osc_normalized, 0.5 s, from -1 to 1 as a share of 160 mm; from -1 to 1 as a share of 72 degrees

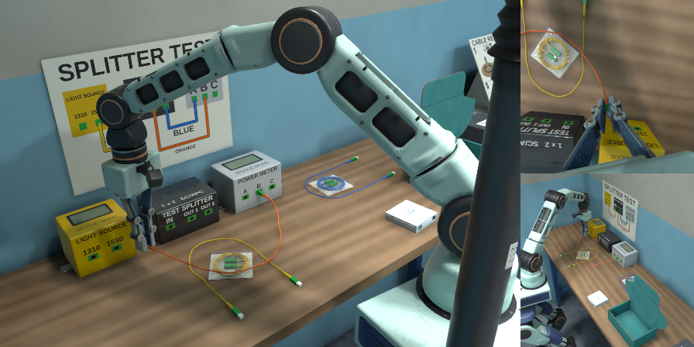R 477 397 84, 0 1 -100, -49 87 1, 8. Base. Camera -343 555 617, 79 -41 -45, -48 -88 -4

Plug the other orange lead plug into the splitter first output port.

[0.130, -0.688, 0.007, 0.000, 0.001, -0.268, 1.00, 0.000, 0.000, 0.000]
